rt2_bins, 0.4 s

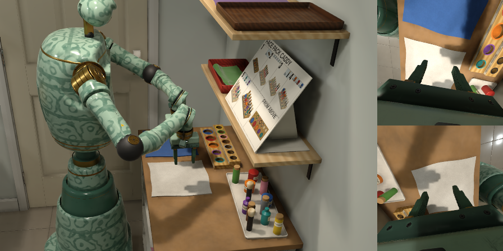R 414 -293 921, 4 1 -100, -100 0 -4, 60. L 416 -121 921, 4 2 -100, 100 -1 4, 61. Base. Camera 154 -1751 1896, 16 86 -48, 99 -16 4

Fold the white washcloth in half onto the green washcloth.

0 126 116 102 127 135 128 116 126 117 102 128 134 128 114 128 128 128
